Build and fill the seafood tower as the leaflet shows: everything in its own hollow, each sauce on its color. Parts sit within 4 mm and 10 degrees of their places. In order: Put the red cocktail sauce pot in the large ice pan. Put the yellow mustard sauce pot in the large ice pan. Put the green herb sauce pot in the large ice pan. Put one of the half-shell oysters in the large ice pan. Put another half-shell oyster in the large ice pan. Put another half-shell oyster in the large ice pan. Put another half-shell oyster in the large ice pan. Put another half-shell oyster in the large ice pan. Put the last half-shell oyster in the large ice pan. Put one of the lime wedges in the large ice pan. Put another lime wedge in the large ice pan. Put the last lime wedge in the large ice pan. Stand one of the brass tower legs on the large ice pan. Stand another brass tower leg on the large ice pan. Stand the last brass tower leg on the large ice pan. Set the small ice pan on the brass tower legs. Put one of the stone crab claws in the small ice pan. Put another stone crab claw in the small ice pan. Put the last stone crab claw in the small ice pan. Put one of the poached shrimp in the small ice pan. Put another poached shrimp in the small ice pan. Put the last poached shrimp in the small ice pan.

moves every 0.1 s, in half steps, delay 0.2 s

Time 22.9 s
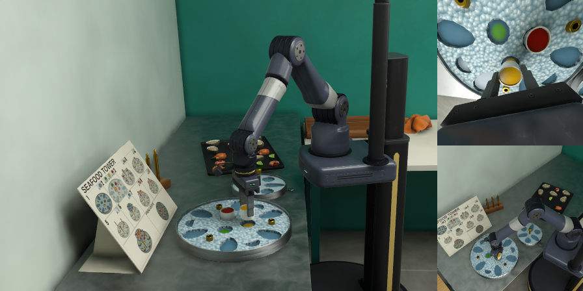C518 R511669595500600500467500594046e552551639

R501496506
hold
hold
hold
R502512501
R502526501
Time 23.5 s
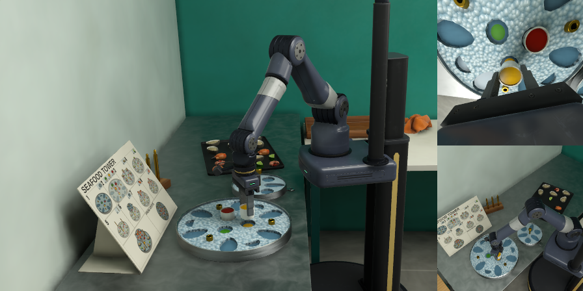C518 R511669596500600500467500594046e552551639

R502528501
R502522501
R502516501
R502512501
R502508501
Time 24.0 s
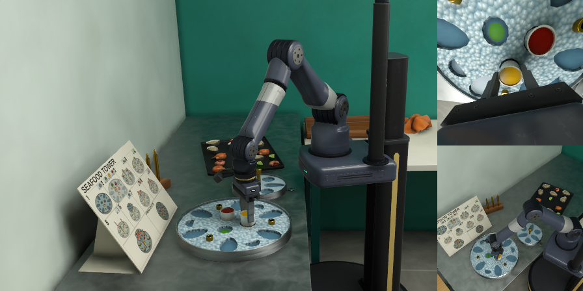C518 R511676596500600500467500594046e550554637

R502506501500500500512
hold
hold
R500498503
hold
